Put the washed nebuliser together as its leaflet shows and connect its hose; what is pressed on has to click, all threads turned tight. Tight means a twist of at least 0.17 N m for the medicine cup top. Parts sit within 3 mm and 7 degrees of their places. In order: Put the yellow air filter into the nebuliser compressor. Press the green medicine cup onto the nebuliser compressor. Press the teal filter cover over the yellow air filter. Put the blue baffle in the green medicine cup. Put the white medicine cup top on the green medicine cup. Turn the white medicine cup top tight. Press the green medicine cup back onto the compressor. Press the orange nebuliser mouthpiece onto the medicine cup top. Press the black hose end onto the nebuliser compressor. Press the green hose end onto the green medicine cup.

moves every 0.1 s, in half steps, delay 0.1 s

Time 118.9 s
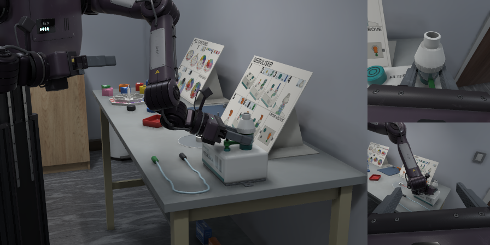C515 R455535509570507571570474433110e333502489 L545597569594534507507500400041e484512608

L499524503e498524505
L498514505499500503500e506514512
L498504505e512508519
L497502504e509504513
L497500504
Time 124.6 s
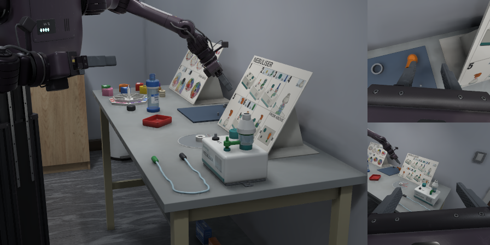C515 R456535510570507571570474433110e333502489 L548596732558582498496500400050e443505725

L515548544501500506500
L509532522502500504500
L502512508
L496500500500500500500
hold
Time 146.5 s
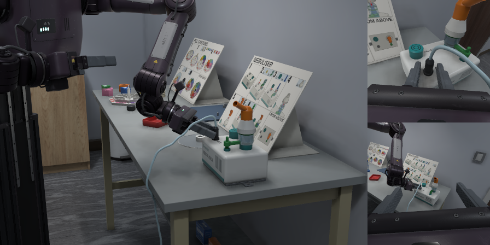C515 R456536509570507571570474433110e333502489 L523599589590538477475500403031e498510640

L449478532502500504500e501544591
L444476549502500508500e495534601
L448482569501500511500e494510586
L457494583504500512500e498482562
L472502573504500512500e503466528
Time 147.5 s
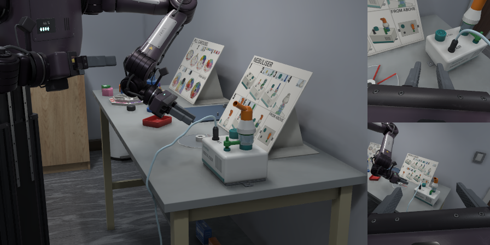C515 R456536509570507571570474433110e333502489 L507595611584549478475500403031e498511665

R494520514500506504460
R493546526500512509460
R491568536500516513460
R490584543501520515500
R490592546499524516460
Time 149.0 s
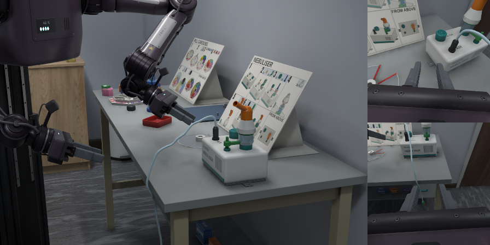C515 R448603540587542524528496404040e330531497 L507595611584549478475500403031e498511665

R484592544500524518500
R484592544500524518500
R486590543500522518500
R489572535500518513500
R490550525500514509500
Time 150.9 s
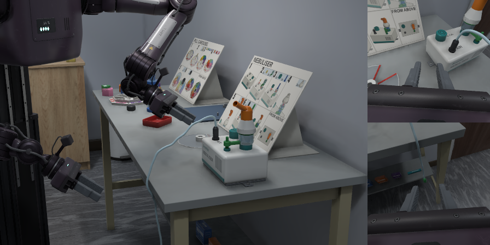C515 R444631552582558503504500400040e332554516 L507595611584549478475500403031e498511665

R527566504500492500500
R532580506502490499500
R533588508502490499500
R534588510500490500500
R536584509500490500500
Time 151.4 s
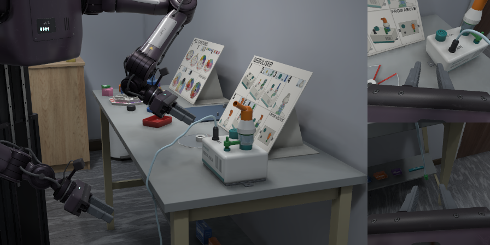C515 R453652554581557510512500401040e345565523 L507595611584550478475500403031e498511665

R535578507500492500496
R533572508498492501500
R532564511499492503500
R529552508501494502500
R523540506500496500500
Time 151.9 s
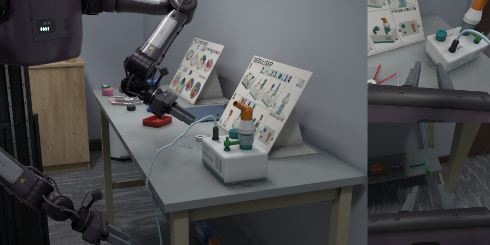C515 R463672557580557517520500402036e363573533 L508595611584549478475500403031e498511665

R513522503
hold
hold
hold
R497500499
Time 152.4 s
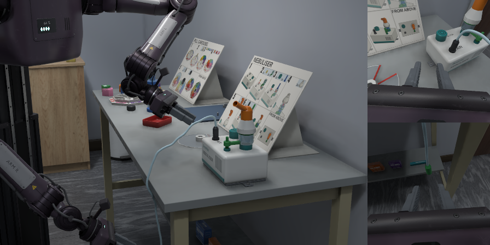C515 R465676557580557517521500402036e367574535 L507595611584549478475500403031e498511665

R497510499e501510502 L498508501e502508495
R498524501e501528502 L498524501e502524495
R498540501e504540503 L497540499e501536493
R500548500e509544504 L497548499e503542487
R500548500e509544504 L497548499e503542487
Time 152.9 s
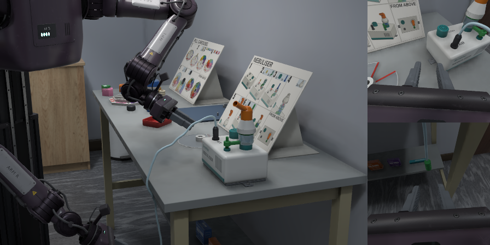C515 R465683557580557517521500402036e368581536 L507602611584549478475500403031e498518664

R498540501e503542501 L497540499e502540495
R498528501e492538493 L497526499e500536509
Re492522493 L496512502e500520509
Le500504500
L497496499500500500500
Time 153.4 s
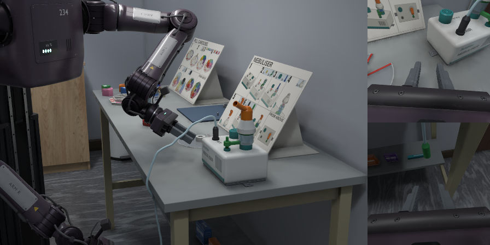C515 R465691557580557517521500402036e366589535 L508610611584549478475500403031e498526665

hold
hold
R515492503499498498500
R532482506499496494500
R545476509498496492500e535498498
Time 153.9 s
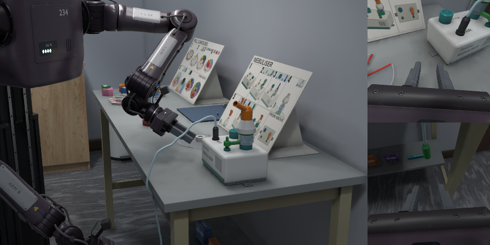C515 R468690558581556518522499402036e369589535 L507610611584550478475500403031e498526665

R550476510496496493500
R550476510496496493500
R545482509499498494500
R539488510500498496500
R532494506499500498500
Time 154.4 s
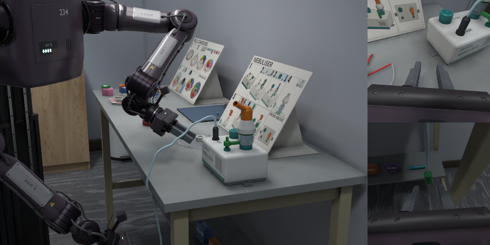C515 R481685560584551520525496403036e378588537 L508610611584550478475500403031e498526665

R526496507
R523496506
R513498503
hold
hold
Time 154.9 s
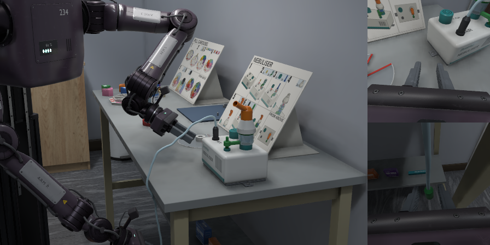C515 R487684562584551519525496403036e382588539 L508610611584550478475500403031e498526665

R498498501500500500473
hold
hold
hold
R499498498
hold
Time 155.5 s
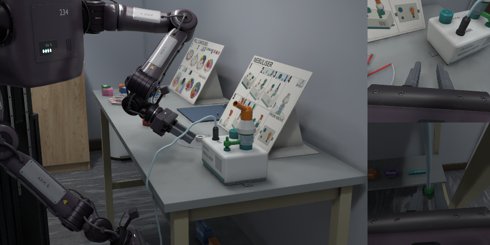C515 R487684562584551519525496403016e382588539 L508610611584550478475500403031e498526665

hold
hold
R475492490
R452484480
R434476471
R429466466
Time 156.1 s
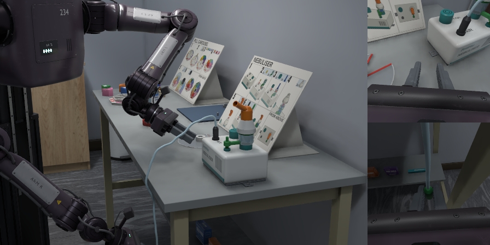C515 R480682559583552519525496403016e372587532 L508610611584550478475500403031e498526665

R434450466
R446432469
R467414474500498500500
R486402480
R498396483501498502500
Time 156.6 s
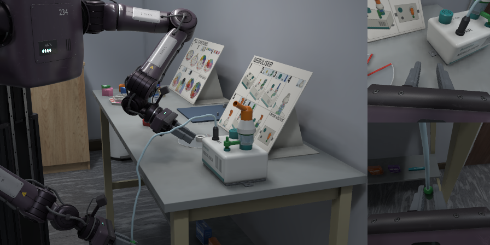C515 R466661550583552520526496403016e353578514 L507610611584550478475500403031e498526665

R503394485
R505394484e473458460
R504394487501500502500
R503394487
R504394487501498502500
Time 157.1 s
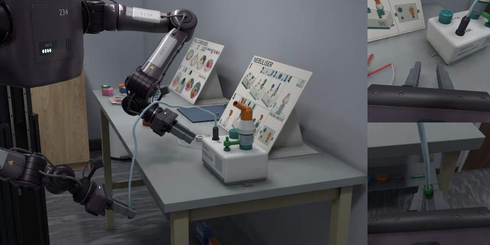C515 R467635546582554520526497403016e346565503 L507610611584550478475500403031e498526665

R507396487
R512398489
R522400495501498502500
R534404501
R549414509502500504500
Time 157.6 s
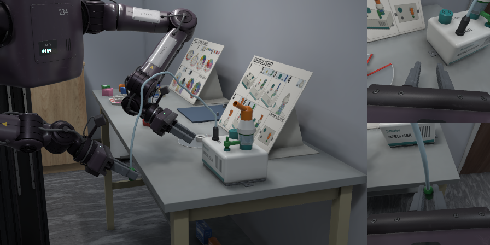C515 R471607543581555522527498404016e348555495 L507610611584550478475500403031e498526665

R563426518
R573440524501498502500
R580452529501498502500
R582462533
R583470536501500502500
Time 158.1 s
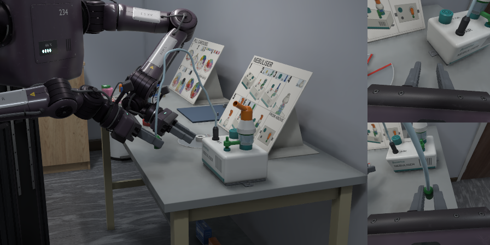C515 R491590549579556523528500404016e371563497 L508610611584550478475500403031e498526665

R583474536
R583476536499500503500
R581480535
R577482533501498502500
R572488526
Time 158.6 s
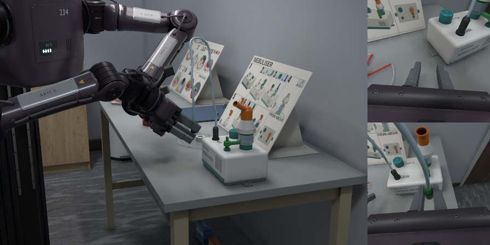C515 R514585559578558523528500404016e398564506 L508610611584550478475500403031e498526665

R565496523
R557504520
R548512516
R531522509
R513526503
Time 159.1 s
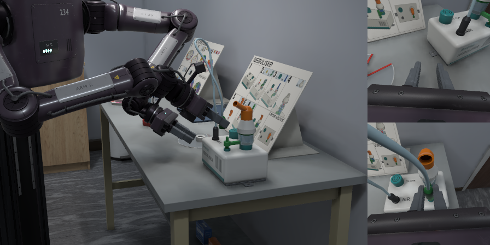C515 R531586565577559524529501404016e410561514 L508610611584550478475500403031e498526665

R502518499
hold
hold
hold
hold
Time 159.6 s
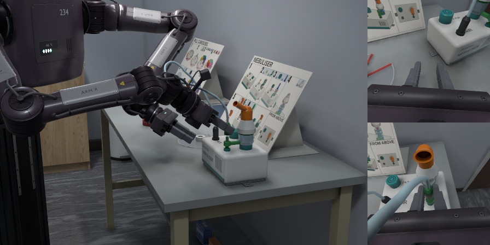C515 R533589565578558524529501404016e410562514 L508610611584550478475500403031e498526665

hold
R495496498
hold
hold
hold
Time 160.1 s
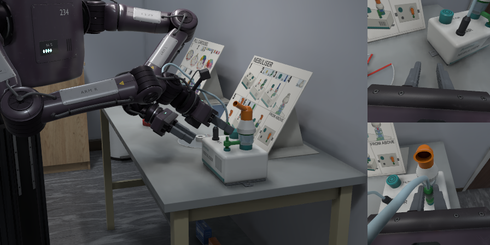C515 R532589565578558524529501404016e410562514 L508610611584550478475500403031e498526665

hold
hold
hold
hold
hold
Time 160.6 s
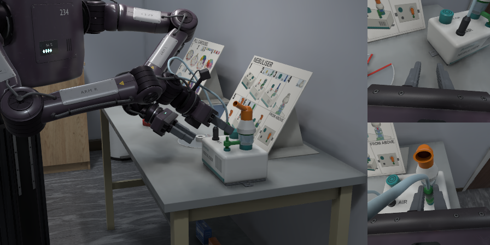C515 R532589565578558524529501404016e410562514 L508610611584550478475500403031e498526665

hold
hold
hold
hold
hold
R497500499501500497500
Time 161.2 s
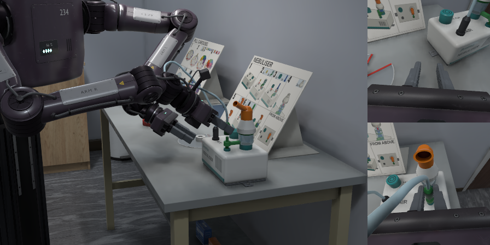C515 R532589565578558524529501404016e410562514 L508610611584550478475500403031e498526665

R498504501500502496500
R498510501
R497516499501500497500
R497518499e495510507
R496518500e497510508
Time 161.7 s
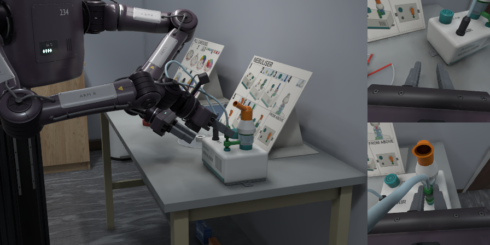C515 R533592565580556524528501404016e408564514 L507610611584550478475500403031e498526665

R497524499
R497526499
R497514499
R496504497
R497502499
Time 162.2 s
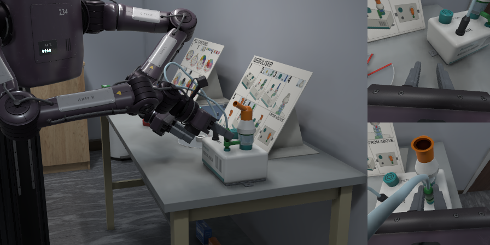C515 R532593565580555524528501404016e408564514 L508610611584550478475500403031e498526665

L497498499
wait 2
R497506499
R497512499
R497518499500500500500
R497522499
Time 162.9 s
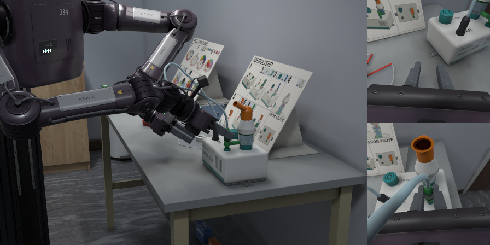C515 R532593565580555524528500404016e408564514 L507610611584550478475500403031e498526665

R497524499
R497516499
R496504497
R496496497
R496494497
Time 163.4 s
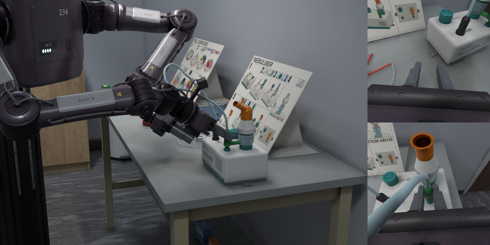C515 R533594565580555524529501404016e408564514 L508610611584550478475500403031e498526665

hold
hold
R497492499499500498515
hold
hold
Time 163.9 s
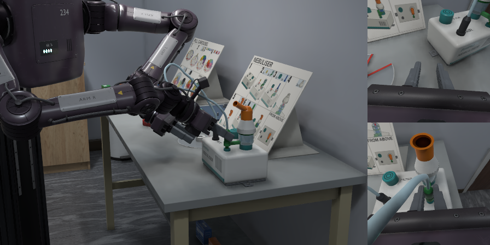C515 R533594565579556524529500404016e408564514 L508610611584550478475500403031e498526666

hold
hold
R496502500
hold
hold
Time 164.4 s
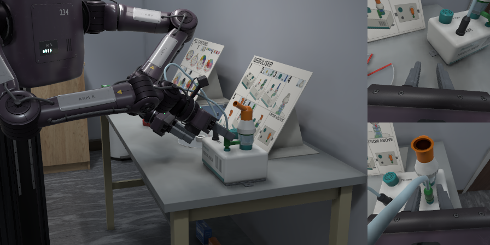C515 R532593565580555524529500404031e408564514 L508610611584550478475500403031e498526665

hold
R481492494
R465486489
R452482480
R445478472
